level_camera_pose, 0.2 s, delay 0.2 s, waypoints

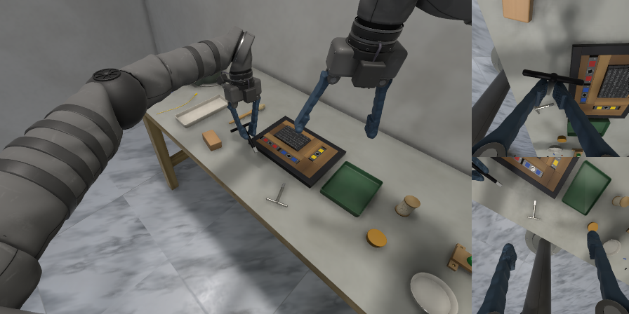R 196 307 351, 0 100 0, 99 0 -11, 124. L 38 497 543, 14 97 -22, 85 0 52, 10. Camera 1425, 0 75 66, 100 0 0
R549577338500600500599500489124 L510624386514597478585500552010

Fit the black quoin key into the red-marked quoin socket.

L514621388500600498596500529000
